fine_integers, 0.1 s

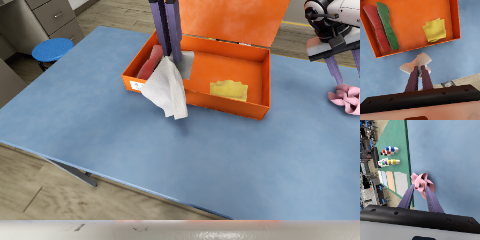R 539 -518 118, -22 -69 -69, 39 59 -71, 38. L 482 16 233, -2 -11 -99, -36 -93 10, 11. Base. Head 0 55. Camera 142 0 460, 57 0 -82, 0 -100 0
53868,-51787,11756,-7129,-27586,12134,3843,48155,1630,23342,29814,-5644,55,1121,0,0,0,-8,9591

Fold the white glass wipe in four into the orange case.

52892,-50069,12928,-9162,-27779,10583,4343,47758,1240,24166,29585,-6474,-125,557,-3,-5,-2,-2,9589
